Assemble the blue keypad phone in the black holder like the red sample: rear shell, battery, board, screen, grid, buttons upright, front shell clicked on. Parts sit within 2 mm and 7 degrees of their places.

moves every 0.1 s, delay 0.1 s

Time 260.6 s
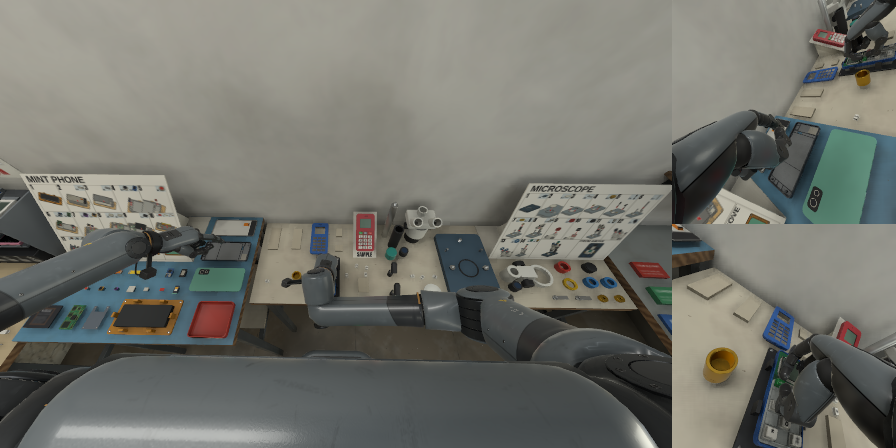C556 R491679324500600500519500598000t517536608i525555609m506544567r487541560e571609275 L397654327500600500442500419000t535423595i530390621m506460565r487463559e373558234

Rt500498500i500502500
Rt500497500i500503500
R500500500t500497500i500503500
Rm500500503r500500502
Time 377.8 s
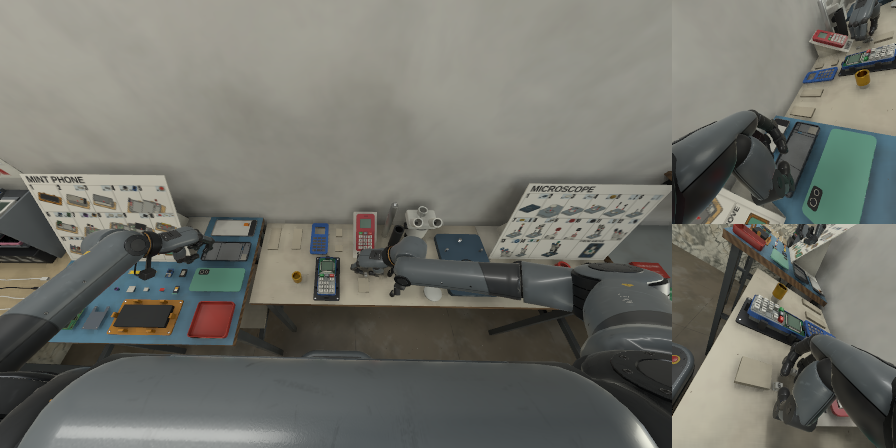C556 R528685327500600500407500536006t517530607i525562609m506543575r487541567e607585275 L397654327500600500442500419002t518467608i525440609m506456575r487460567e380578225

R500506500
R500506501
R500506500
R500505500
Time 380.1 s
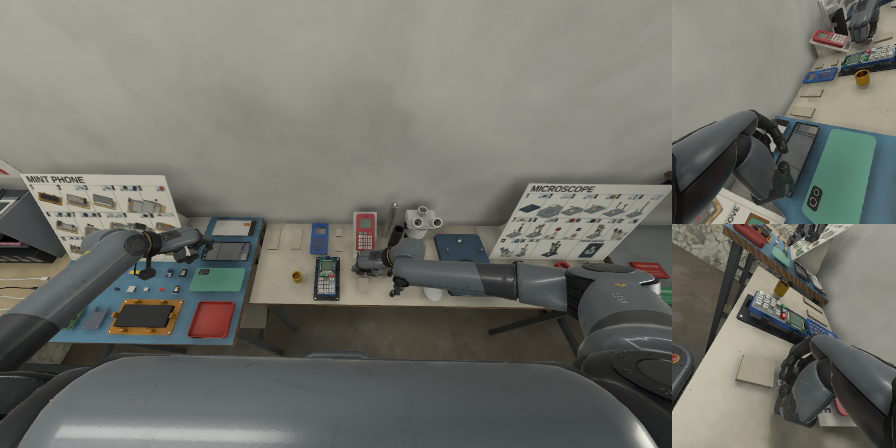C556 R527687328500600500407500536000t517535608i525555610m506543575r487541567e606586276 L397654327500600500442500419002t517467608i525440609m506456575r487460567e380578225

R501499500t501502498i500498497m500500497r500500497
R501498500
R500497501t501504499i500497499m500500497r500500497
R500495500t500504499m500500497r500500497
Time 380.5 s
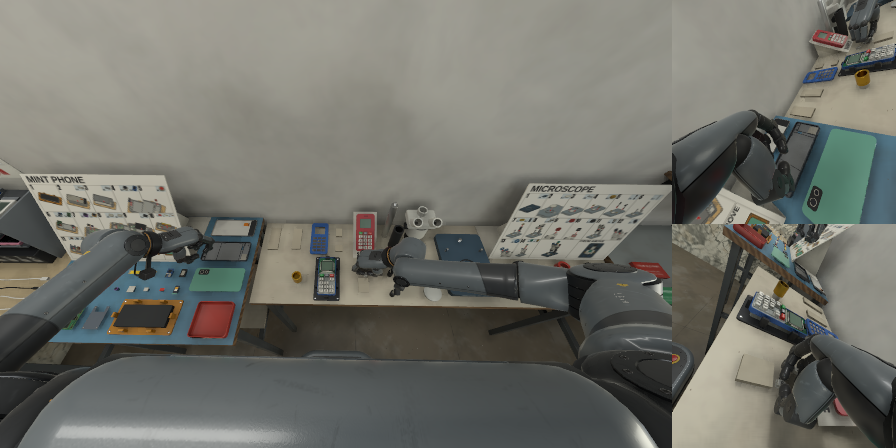C556 R528686328500600500407500536000t517535607i525555608m506544572r487541564e606586276 L397654327500600500442500419002t517467608i525440609m506456575r487460567e380578225

R500492500m500500497r500500497
R498488499500502500500i500496498m500500497
R492481497500509500500m500500497r500501498
R487476494500517500500
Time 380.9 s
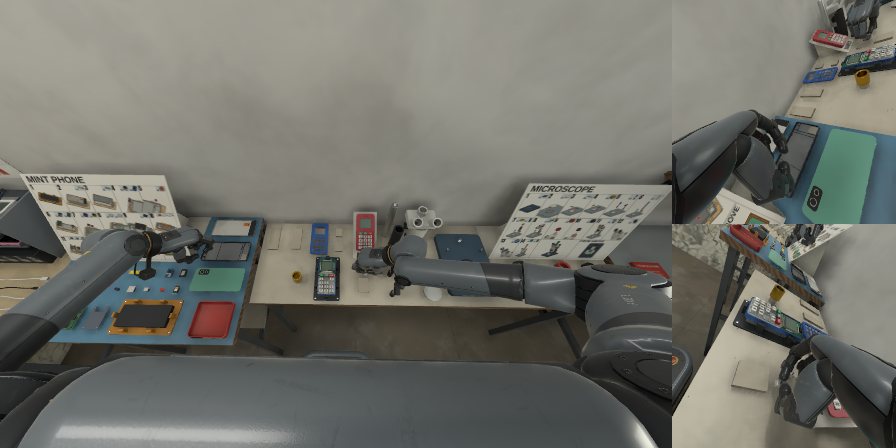C556 R527683328500600500407500537000t517535607i525555609m506544569r487541561e608585275 L397654327500600500442500419002t518467608i525440609m506456575r487460567e380578225

R483479493500523500500
R481486493501526500500
R480492493501528499500
R480495493500529499500
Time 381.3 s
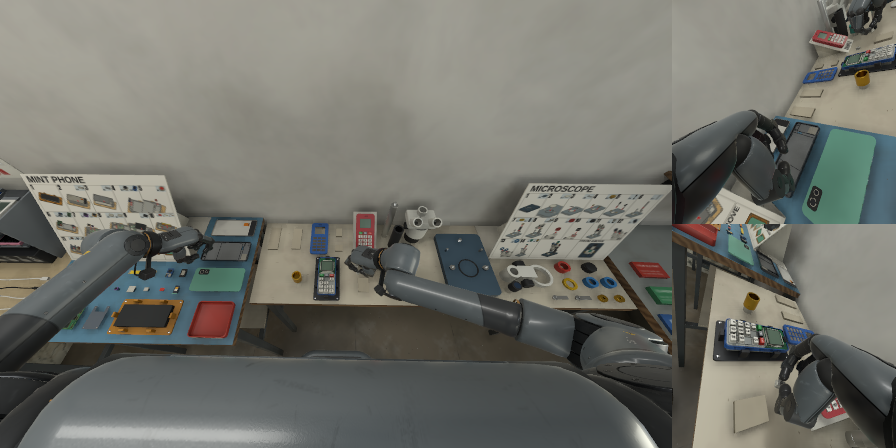C556 R519674325500600500427500568000t517535608i525554609m506544567r487542560e606597259 L397654327500600500442500419002t518467608i525440609m506456575r487460567e380578225

R480497493500529500500
R480498492501529500500
R480499492501528499500e459525474
R479500492500528499500
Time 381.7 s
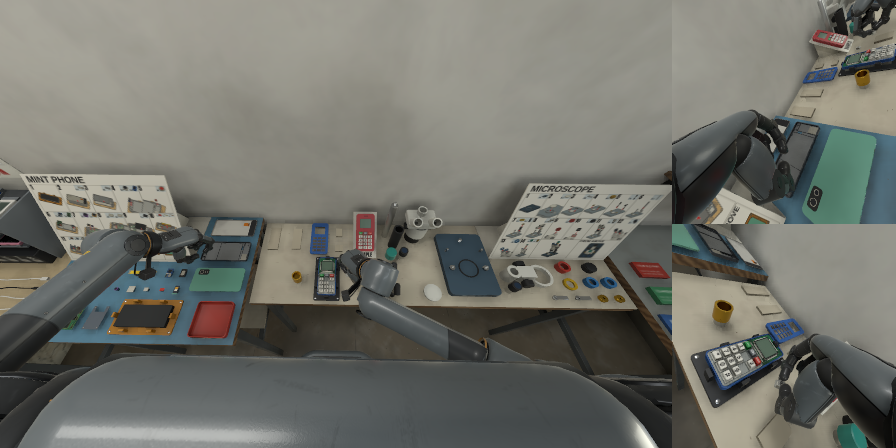C556 R511673321500600500463500593000t517535608i525554609m506544567r487542560e591612243 L397654327500600500442500419002t518467608i525440609m506456575r487460567e380578225

R479500492500528500500
R479500493500527500500
R481502493500524499500
R485504494500519499500e474504501
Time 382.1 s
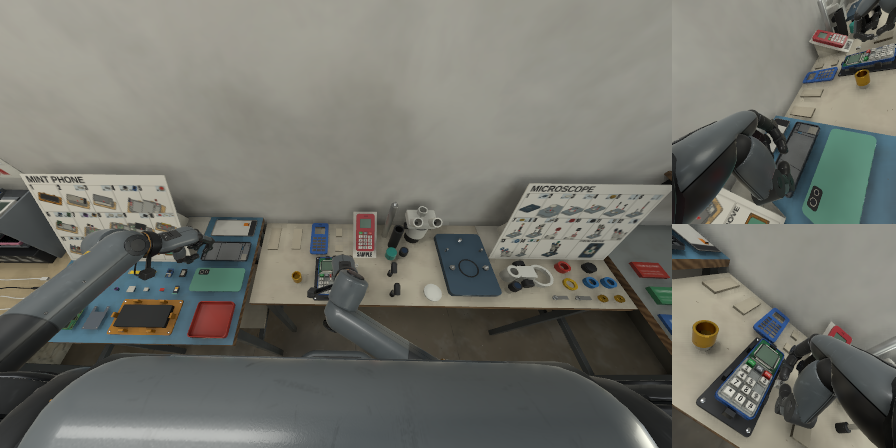C556 R503673318499600500503501600000t517535608i525554609m506544567r487542560e572619235 L397654327500600500442500419002t518467608i525440609m506456575r487460567e380578225

R491507496500512499500e490501509
R496509498500505500500e498501509
R499507499500501500500e501501504
hold
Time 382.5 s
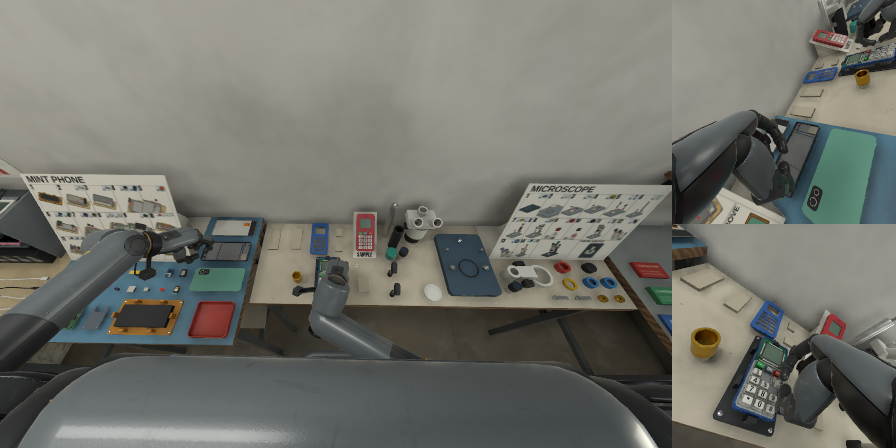C556 R499676316500600500519500598000t517535608i525554609m506544567r487542560e566620236 L397654327500600500442500419002t518467608i525440609m506456575r487460567e380578225

hold
hold
R500502499500500501500
R500504499
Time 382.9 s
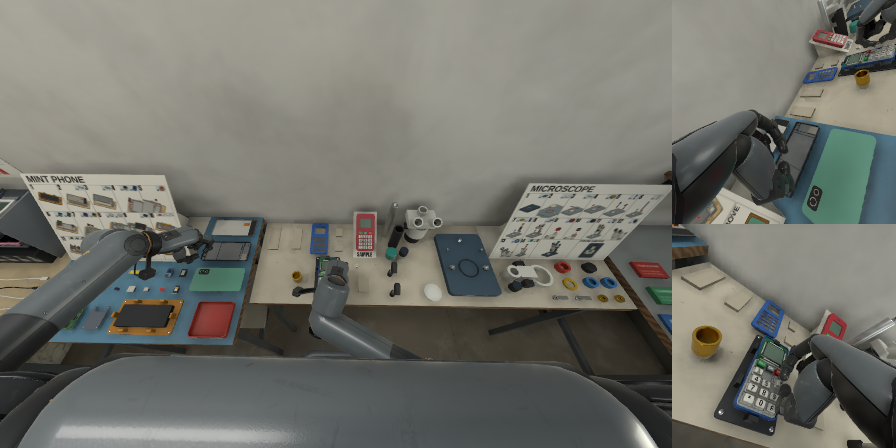C556 R499676316500600500519500598000t517535608i525554609m506544567r487542560e566621237 L398654327500600500442500419002t517467608i525440609m506456575r487460567e380578225

R500506499
R500506499
R500505500
R500504500
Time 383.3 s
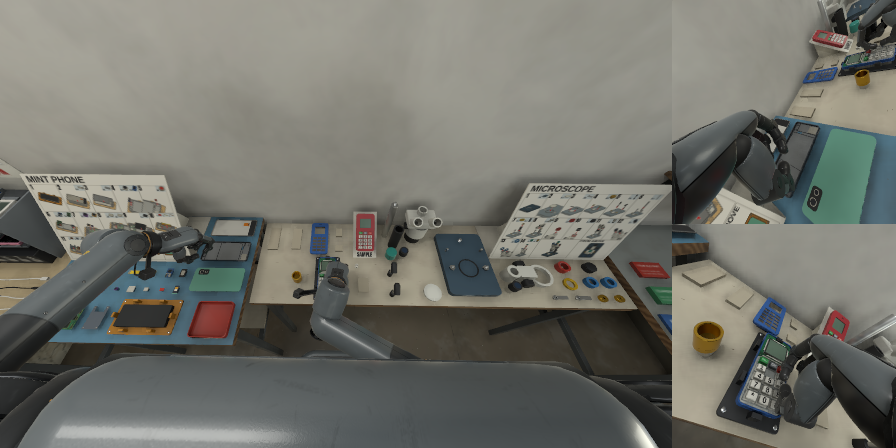C556 R499678316500600500519500598000t517535608i525554609m506544567r487542560e566621236 L397654327500600500442500419002t518467608i525440609m506456575r487460567e380578225

hold
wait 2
R500501500t501502499i500498499
Rt500501500i500499500
Rt500499500i500501500
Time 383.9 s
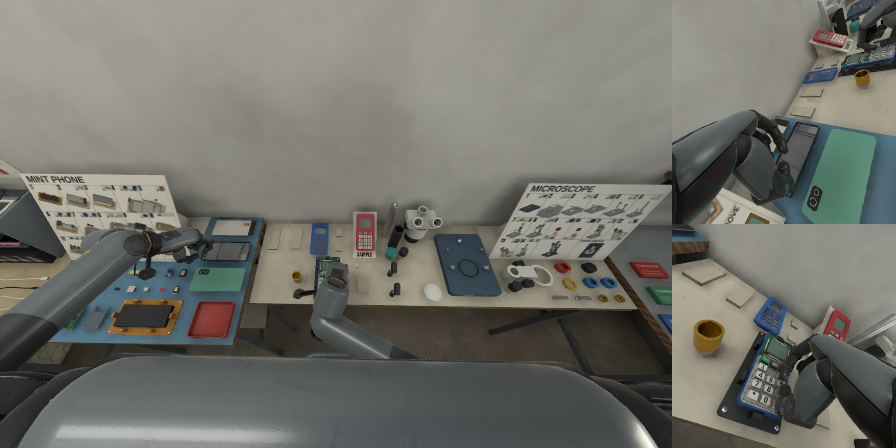C556 R499679316500600500519500598000t517535608i525554609m506544567r487542560e566621236 L397654327500600500442500419002t518467608i525440609m506456575r487460567e380578225

Rt500498500i500502500
Rt500497500i500503500
Rt500496500i500504500
hold
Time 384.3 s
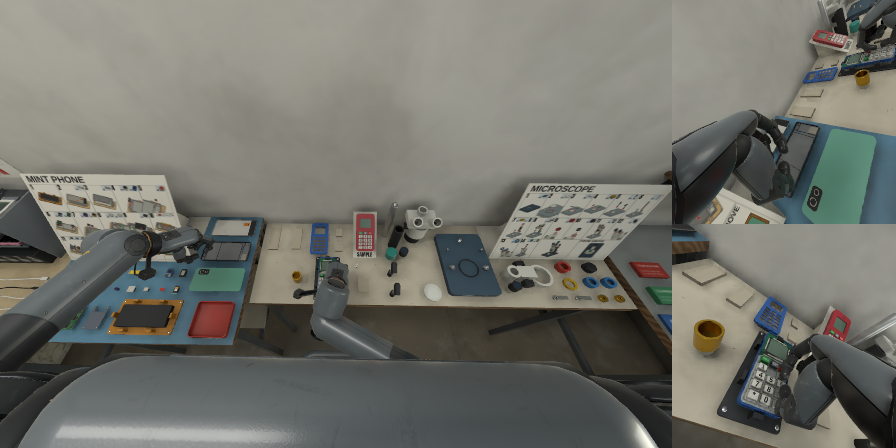C556 R499679316500600500519500598000t517534607i525556609m506544567r487542560e566621236 L397654327500600500442500419002t518467608i525440609m506456575r487460567e380578225

Rt500497501i500503501
Rt500497501
Ri500502501
hold
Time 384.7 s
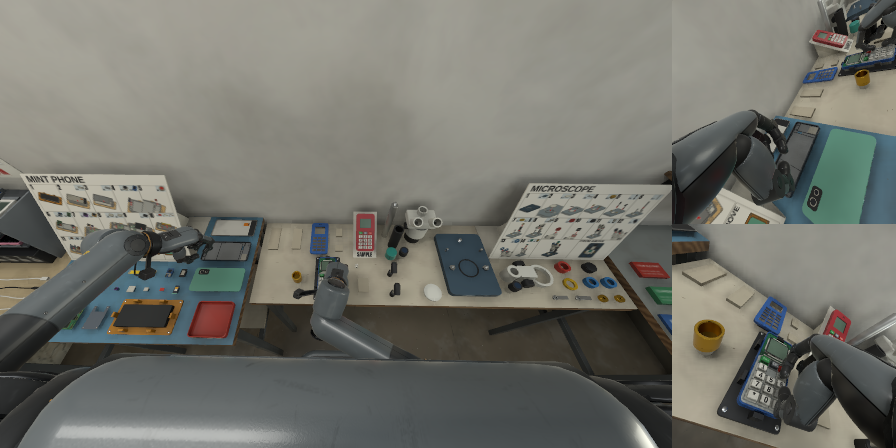C556 R499679316500600500519500598003t517531607i525558609m506544567r487542560e566621236 L397654327500600500442500419002t517467608i525440609m506456575r487460567e380578225

hold
hold
R501494501500498500500t500497501i501504501
R503488502500494499500t500496500i500506500m500500504r500499503
R506490505500487498500t500499500i500503500m500500505r500499505
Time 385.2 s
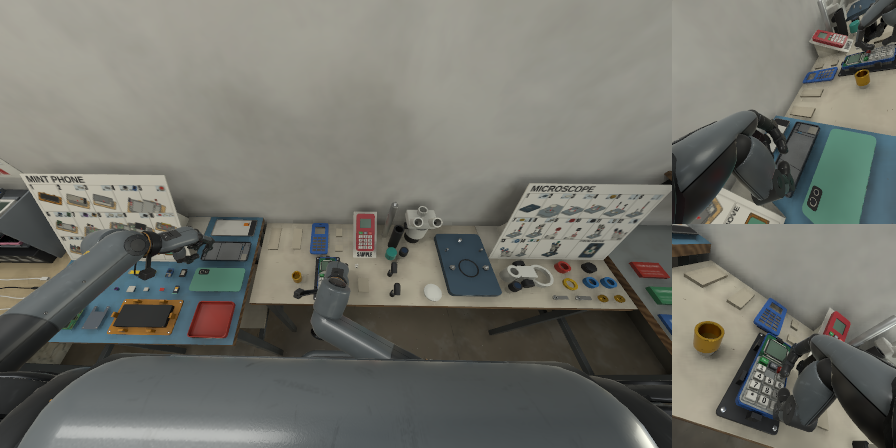C556 R500678316500600500516500599007t517529608i525561610m506544567r487542560e566621236 L398654327500600500442500419002t518467608i525440609m506456575r487460567e380578225

R509496509501481498500t500502499m500500506r500499505
R510499511501476497500i500499500r500500504
R511500511501474497500m500500503r500500502e533489520
R512500511501473497500e534486523
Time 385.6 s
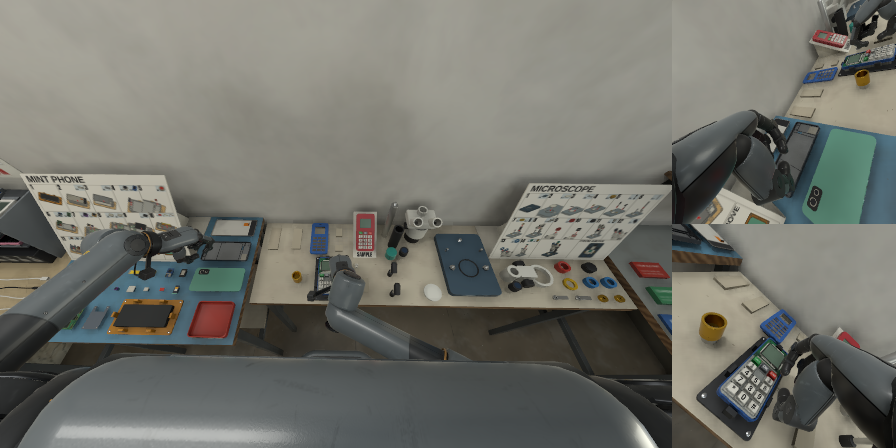C556 R503676320504600501485499599007t517530607i525563609m506543574r487540566e575619240 L397654327500600500442500419002t518467608i525440609m506456575r487460567e380578225

R512500511502473497500i500499500e533484523
R511500510502473498500
R512501510502473498500
R512501510502472498500
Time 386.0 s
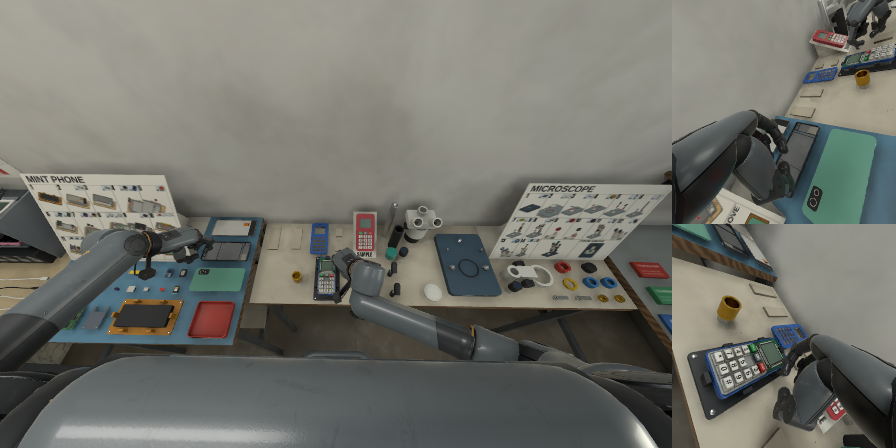C556 R508676325507600507447498585006t517530607i525562609m506543575r487540566e589612251 L397654327500600500442500419002t517467608i525440609m506456575r487460567e380578225

R512501511502472498500
R512500511502473499500
R513501511503474499500
R513502510503473500500
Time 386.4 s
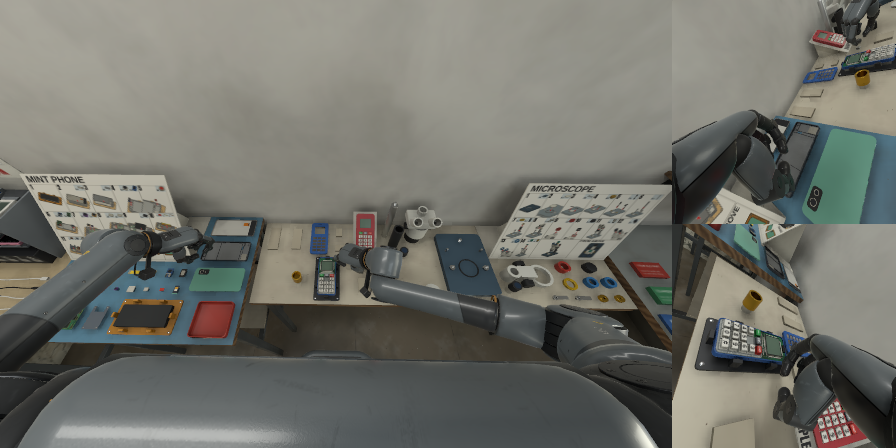C556 R513676330507599513420498559006t517530607i525562609m506543575r487540566e600600263 L397654327500600500442500419002t517467608i525440609m506456575r487460567e380578225

R513504510503473500500
R512508510502477500500
R510513508501482500500
R507514505501489500500
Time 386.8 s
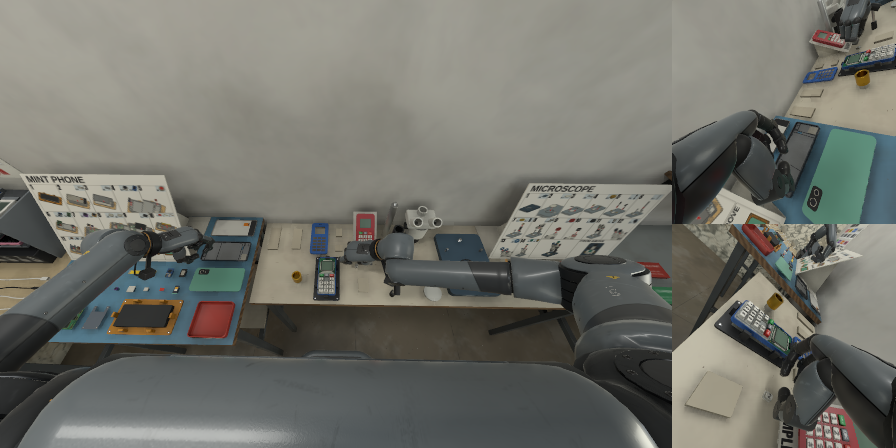C556 R518678335500598520402496521006t517530607i525562609m506543575r487540566e604585279 L397654327500600500442500419002t518467608i525440609m506456575r487460567e380578225

R503512502
R500507499500499500500
R500502499
hold
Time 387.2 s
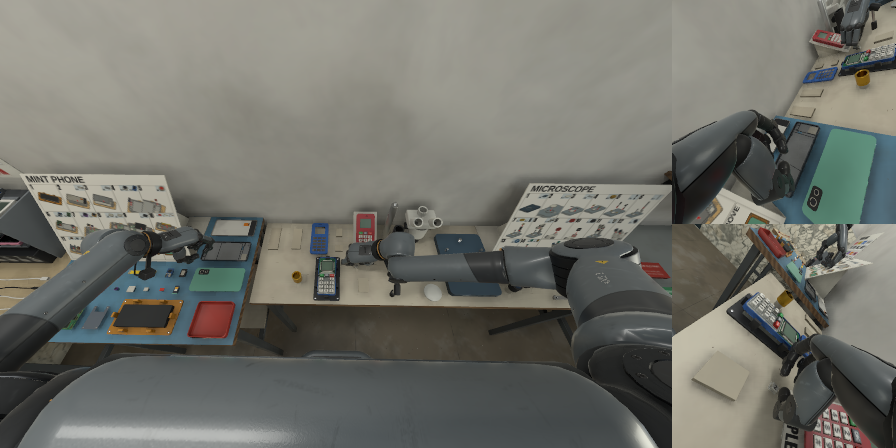C556 R519682336499598521401496514006t517530607i525562609m506543575r487540566e602582285 L397654327500600500442500419002t518467608i525440609m506456575r487460567e380578225

R500500500
hold
R499502500500503500500
R500505501500506499500
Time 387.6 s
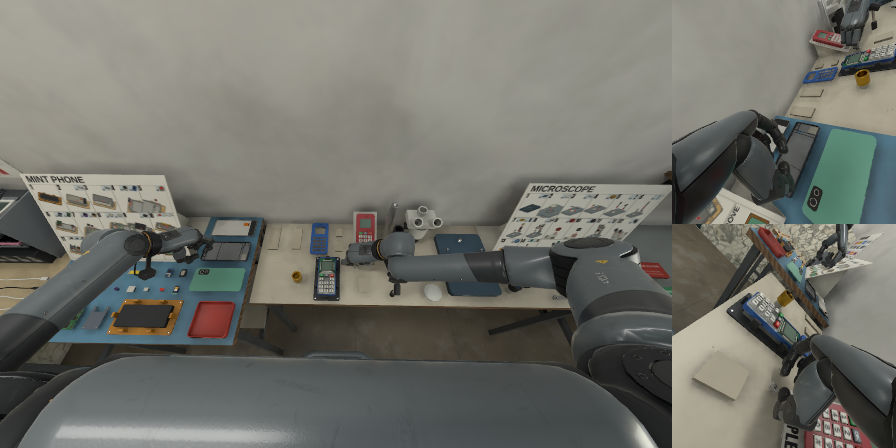C556 R519682336499598521401496515006t517530607i525562609m506543575r487540566e602582285 L397654327500600500442500419002t518467608i525440609m506456575r487460567e380578225

R501506501
R500505501500502500500
R499505500
R499505500
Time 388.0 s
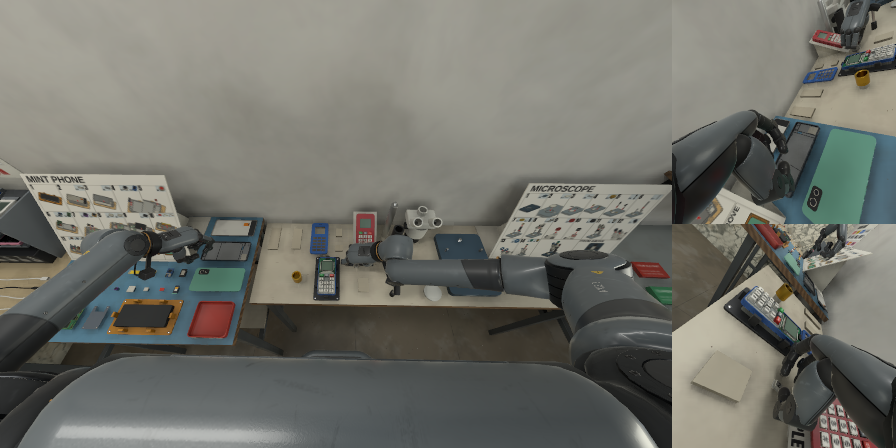C556 R519685336501598520402497520006t517530607i525562609m506543575r487540566e601586282 L397654327500600500442500419002t518467608i525440609m506456575r487460567e380578225

R500505500
R501506500
R500506500
R500500500
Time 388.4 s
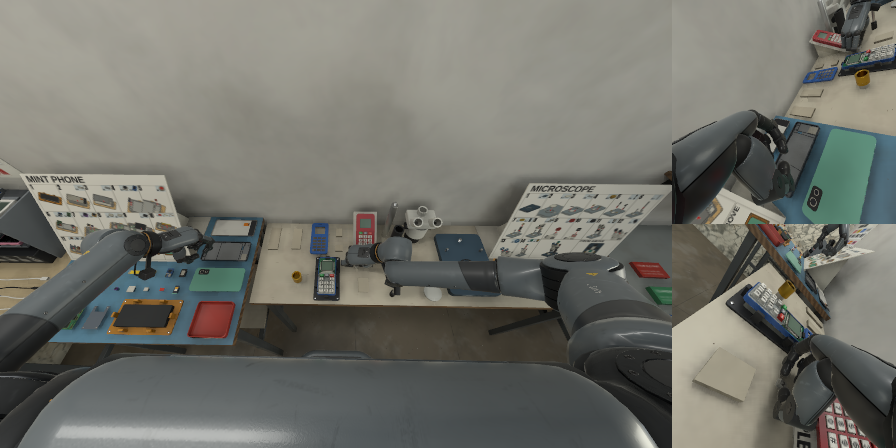C556 R519687336501598521402496520006t517530607i525561609m506543575r487540566e600588281 L397654327500600500442500419002t518467608i525440609m506456575r487460567e380578225

hold
Ri500501500
Rt501500501
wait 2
R500499500
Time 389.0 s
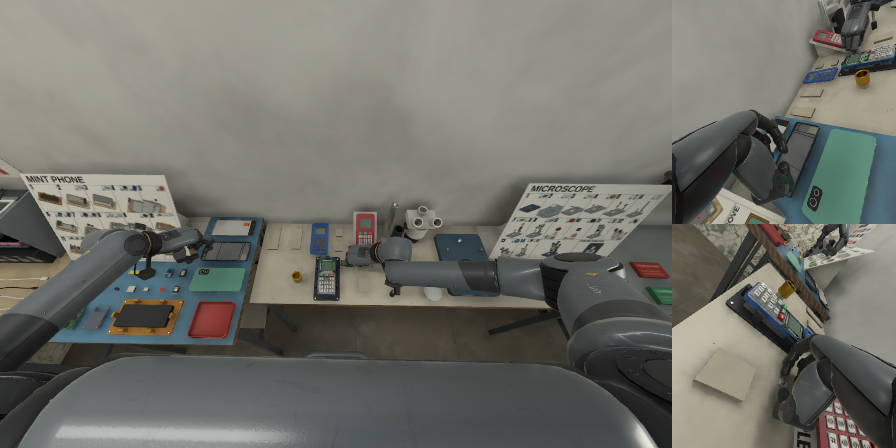C556 R519687336501598520402497520006t517530608i525562609m506543575r487540566e600588281 L397654327500600500442500419002t518467608i525440609m506456575r487460567e380578225

R500498500
hold
R500499500
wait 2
Rt500503499i500497500
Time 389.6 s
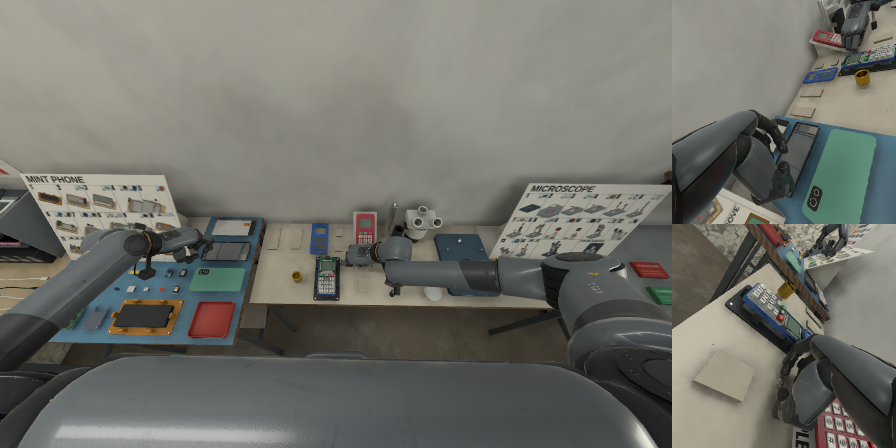C556 R519686336501598520402497520006t518530608i525562609m506543575r487540566e600587281 L397654327500600500442500419002t518467608i525440609m506456575r487460567e380578225

Rt500505499i500495500
Rt500505500
Ri500495500
Rt500502500i500495500
Rt500502500i500495500
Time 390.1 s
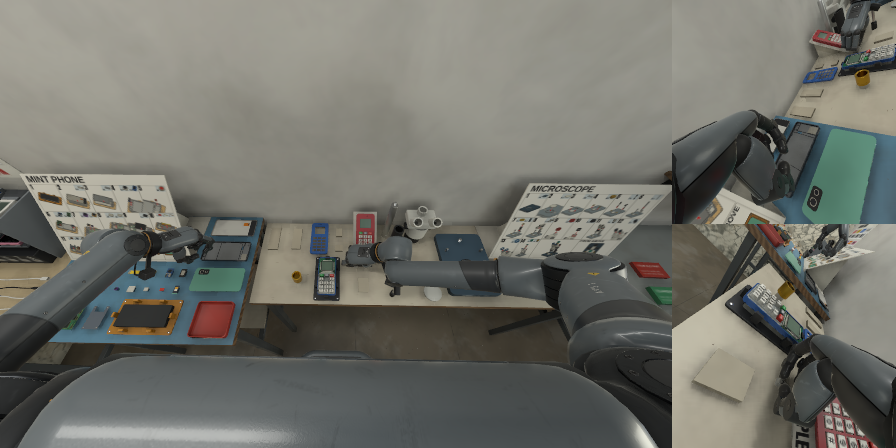C556 R519687336501598520402497520000t518535608i525557609m506543575r487540566e600587281 L397654327500600500442500419002t518467608i525440609m506456575r487460567e380578225

Rt500499499i500499499
Rt500502498i500499498m500500498r500500498
Rm500500497r500500497
Rt501504499i500498499
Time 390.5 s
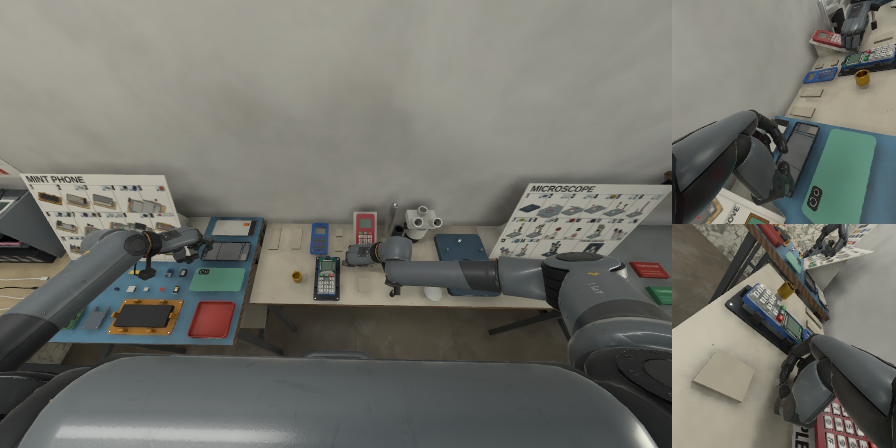C556 R519686336501598520402497520000t517535607i525555608m506543575r487540566e601587281 L397654327500600500442500419002t518467608i525440609m506456575r487460567e380578225

Rm500500497r500500497
Rm500500497r500500497
R500499500i500497499m500500497
R500498500m500500497r500501498
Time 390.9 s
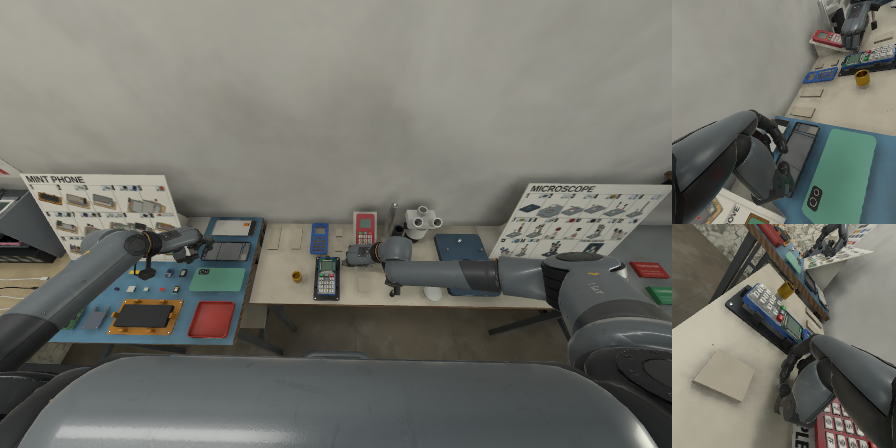C556 R519686336501598520402497520000t517536607i525555608m506544571r487541562e601587281 L397654327500600500442500419002t518467608i525440609m506456575r487460567e380578225

R500496500
R500495500
R500491500
R498486499500503500500
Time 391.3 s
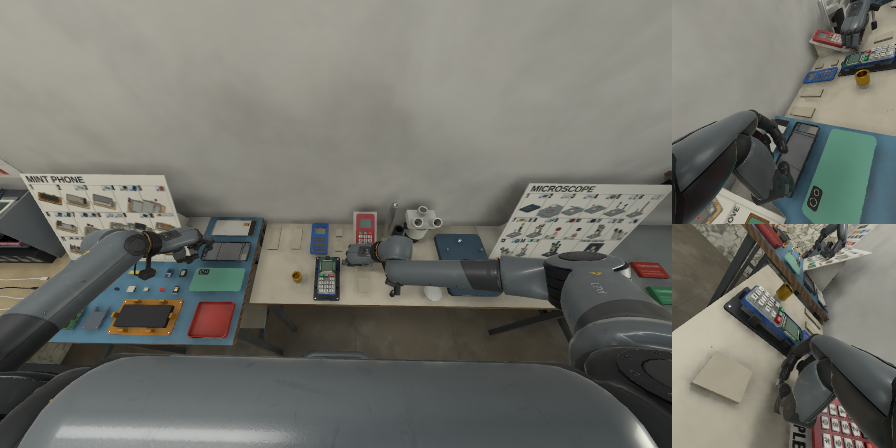C556 R519685336501598520402497520000t517536608i525555609m506544568r487542560e601586281 L397654327500600500442500419002t518467608i525440609m506456575r487460567e380578225

R492480495500511500500
R488476491500519500500
R486479490500525500500
R484486490500530500500
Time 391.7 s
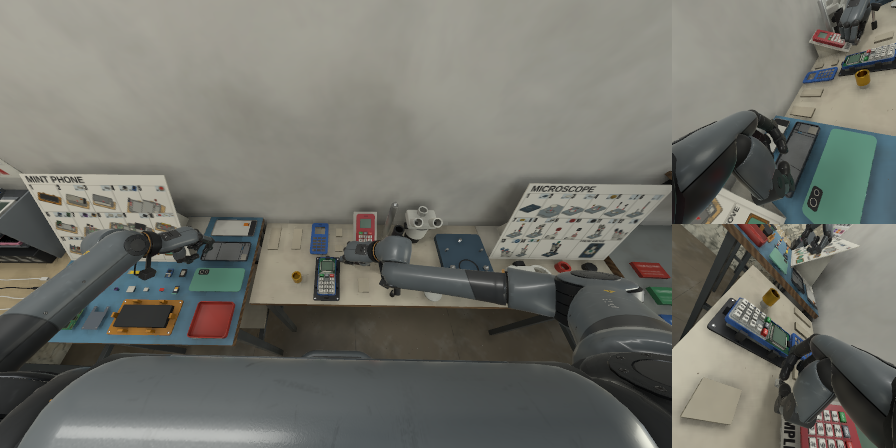C556 R516677334504598520406497535000t517536607i525555609m506544568r487542560e604592272 L397654327500600500442500419002t518467608i525440609m506456575r487460567e380578225

R482491490501532499500
R482495490501532499500e465537464
R482497490501531500500e462530471
R482499490501531500500
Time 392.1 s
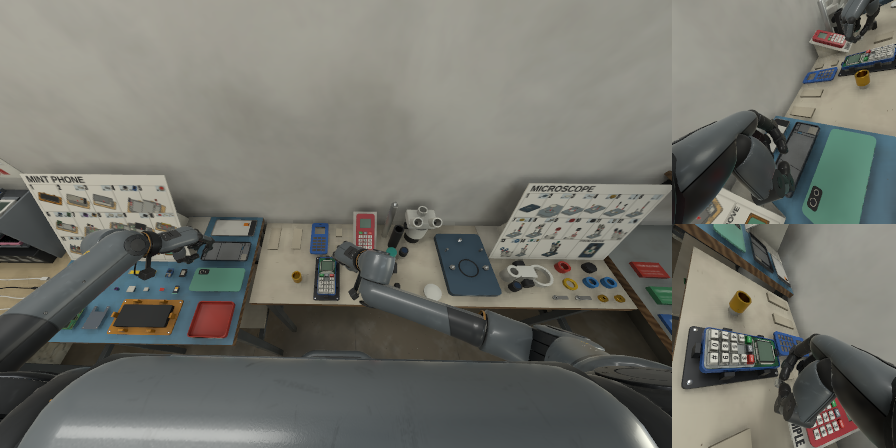C556 R510673329512598516432497573000t518536607i525555609m506544568r487542560e593609255 L397654327500600500442500419002t518467608i525440609m506456575r487460567e380578225

R482500489501531499500
R481500489500531499500
R481500489500531499500e453513488
R482500489500530499500e454508493
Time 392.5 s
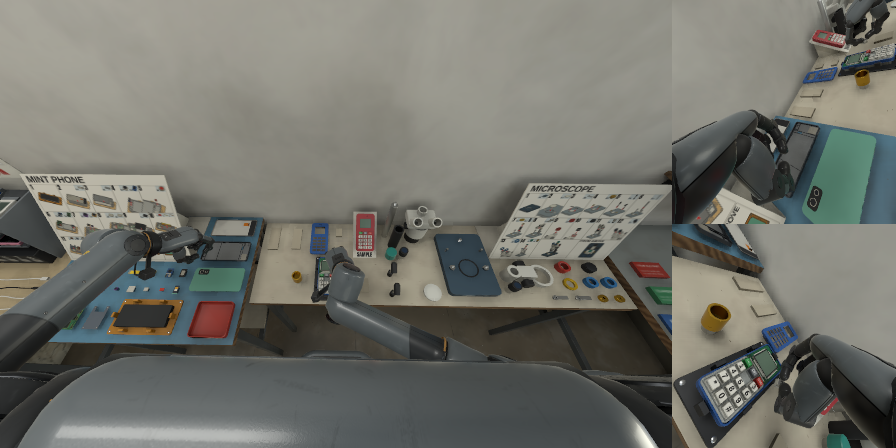C556 R503672325518598509473497596000t518536607i525555609m506544568r487542560e574619245 L397654327500600500442500419002t518467608i525440609m506456575r487460567e380578225

R484501490500526499500
R487504492500521500500
R492508495501514500500
R496510498500507500500
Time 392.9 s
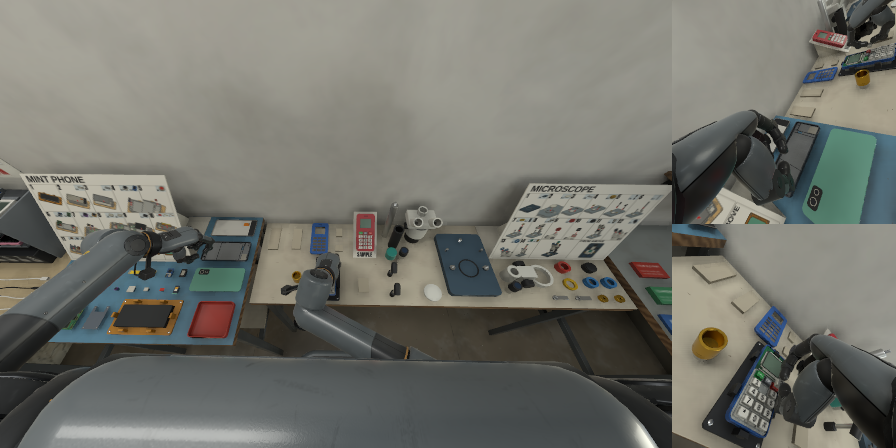C556 R497673320520598501512497599000t518536607i525555609m506544568r487542560e557621242 L398654327500600500442500419002t518467608i525440609m506456575r487460567e380578225

R499507499
hold
R500500500
hold
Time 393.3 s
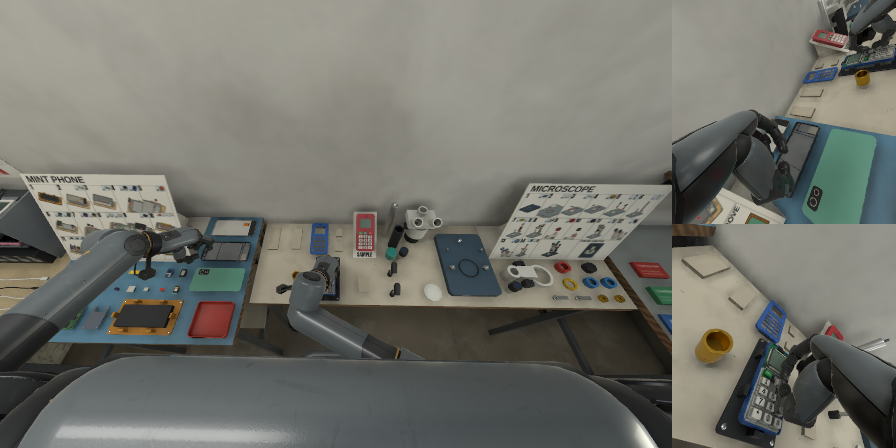C556 R495676319520598499519497598000t518536608i525555609m506544568r487542560e553621242 L397654327500600500442500419002t517467608i525440609m506456575r487460567e380578225

hold
R499502499
R499504498500501499500
R500505498
R500505499
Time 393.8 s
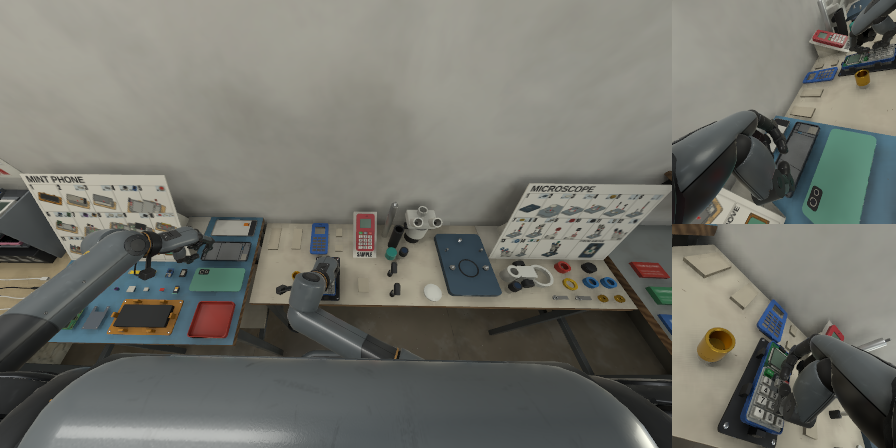C556 R495677319521598499519497598000t518536608i525555609m506544568r487542560e553621242 L397654327500600500442500419002t517467608i525440609m506456575r487460567e380578225

R500505500
R500504500
hold
hold
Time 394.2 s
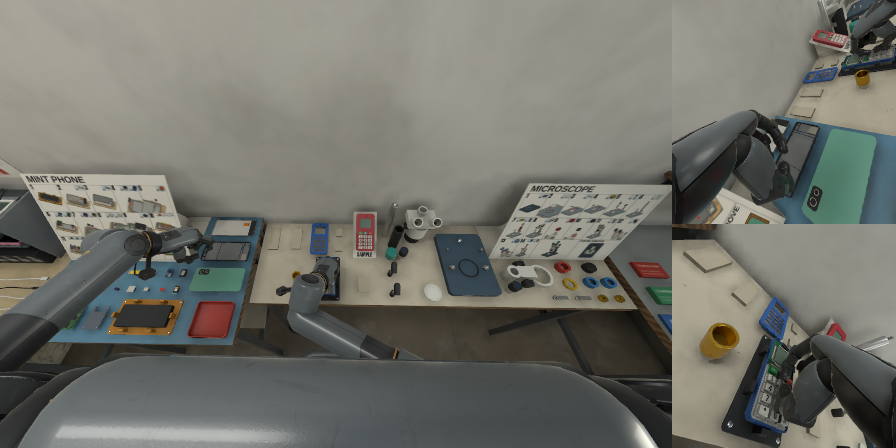C556 R495679319521598499519496598000t517536608i525555609m506544568r487542560e552621242 L397654327500600500442500419002t518467608i525440609m506456575r487460567e380578225

hold
Rt500501499i500498499
Rt500501500i500499500
Rt500499500i500501500
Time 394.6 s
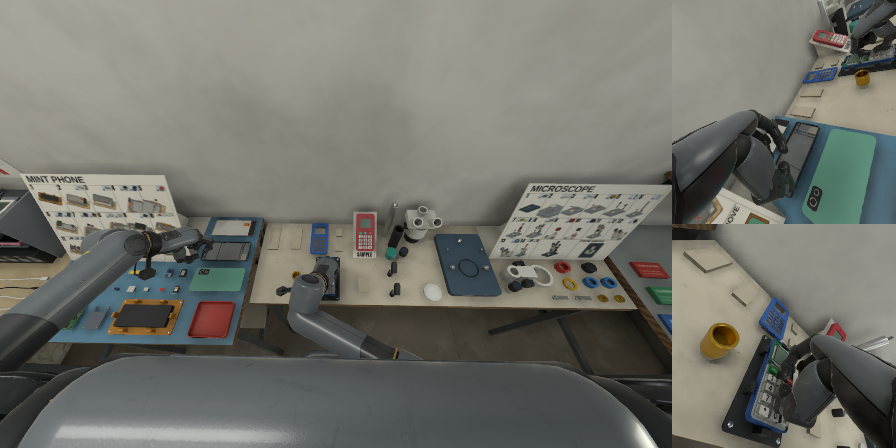C556 R495679319521598499519496598000t517535608i525555609m506544568r487542560e553621242 L397654327500600500442500419002t517467608i525440609m506456575r487460567e380578225

Rt500498500i500502500
Rt500497500i500503500
Rt500497500i500503500
Rt500497500i500503500
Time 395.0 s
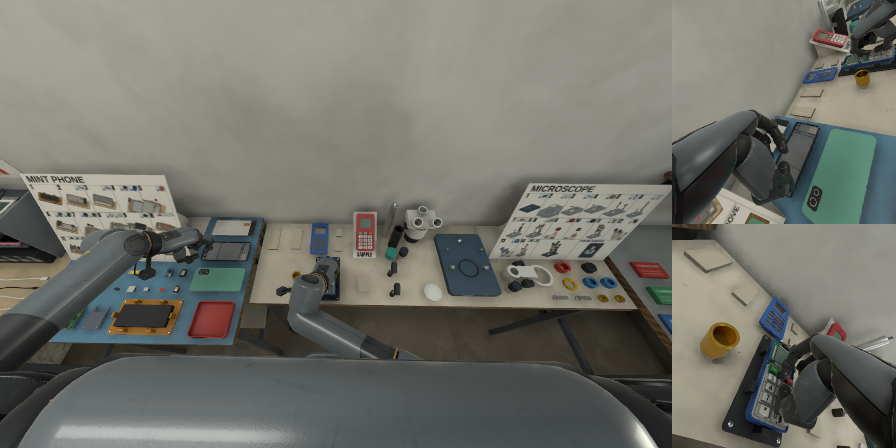C556 R495679319521598499519497598000t517534607i525556608m506544568r487542560e553621242 L397654327500600500442500419002t518467608i525440609m506456575r487460567e380578225

Ri500503501
Rt500498501
hold
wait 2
R500496500
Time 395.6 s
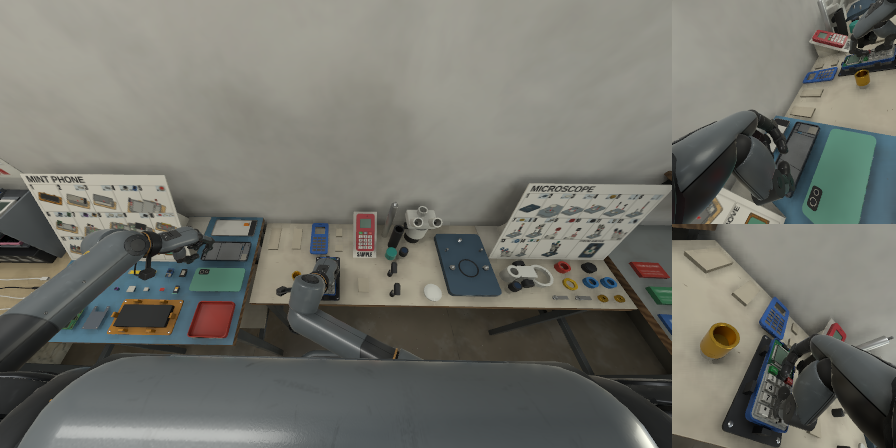C556 R495679319521598499519497598003t517532607i525559609m506544568r487542560e553621242 L397654327500600500442500419002t518467608i525440609m506456575r487460567e380578225

R501492500
R504490500t500501500m500500502r500499502
R507490499m500500505r500499504
R508491498m500500506r500499505
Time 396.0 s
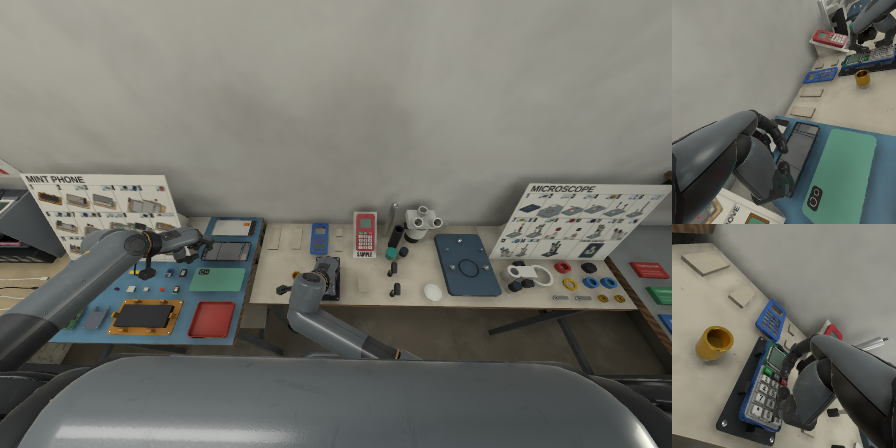C556 R496676319521598499519497598004t517532608i525560609m506543569r487541561e553621241 L398654327500600500442500419002t518467608i525440609m506456575r487460567e380578225

R508492498t500501500r500500504
R505495499r500500503
Rm500500501
hold
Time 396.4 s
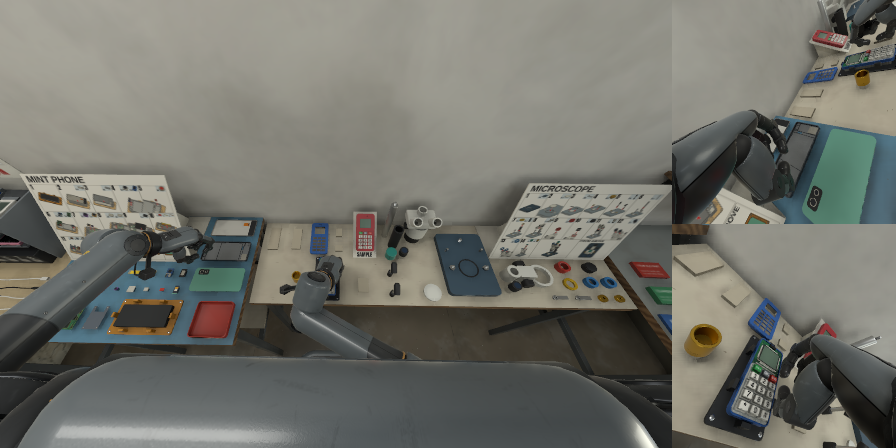C556 R498673318521598499519497598003t517533608i525560609m506543574r487541566e556621240 L397654327500600500442500419002t518467608i525440609m506456575r487460567e380578225

hold
R500496500
R500493500
R500493500
R500495500
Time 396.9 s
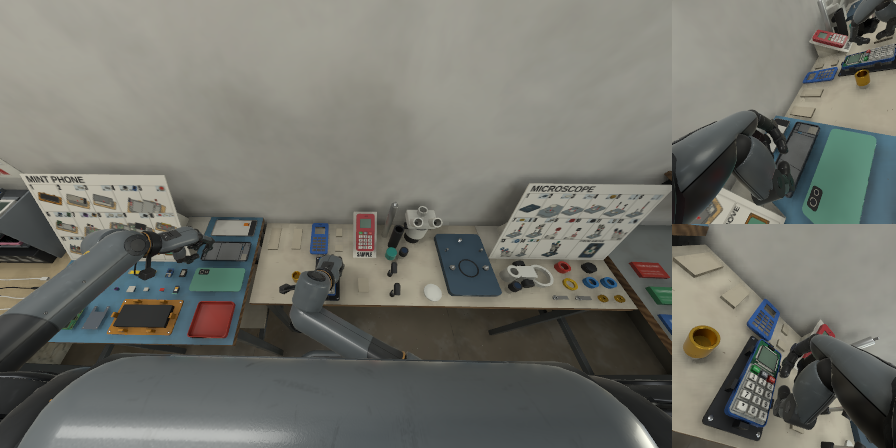C556 R499672318521598499519497598003t517533608i525560609m506543574r487540567e556621239 L397654327500600500442500419002t518467608i525440609m506456575r487460567e380578225

R500497500
hold
hold
hold
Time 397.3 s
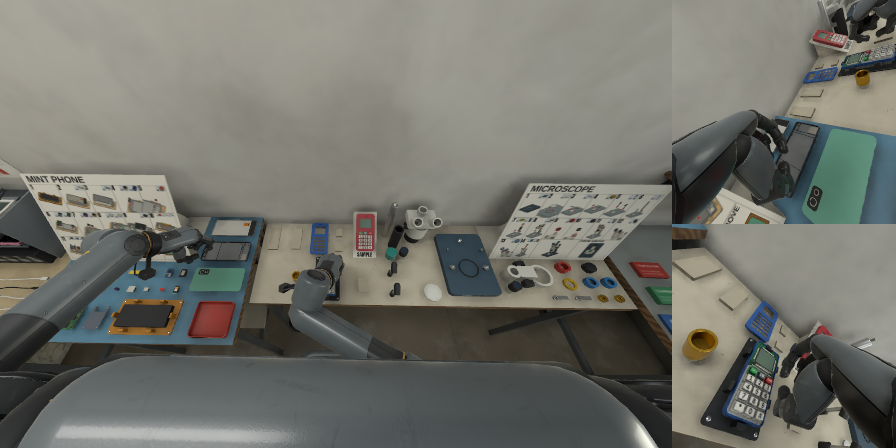C556 R499670318521598499519497598003t517533608i525560609m506543574r487540567e555621239 L397654327500600500442500419002t518467608i525440609m506456575r487460567e380578225

Rt500499501i500502502m500500501
Rt499493507i501511510m500501512
Rt499476515i502528516m500511532
Rt500464514i503539512m500540546
Rt501466508i503534504m500560538
Rt501476500i502518499m500547519
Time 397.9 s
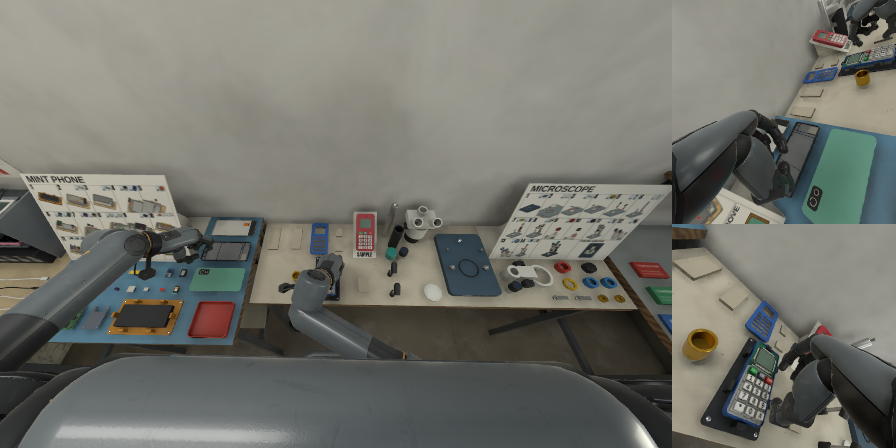C556 R499670318521598499519497598041t516512622i527586625m506553606r487540567e555621239 L397654327500600500442500419002t518467608i525440609m506456575r487460567e380578225

Rt500488498i501508498m500530503
Rt500494498m500512499
hold
Rt500507502i500498501m500498500
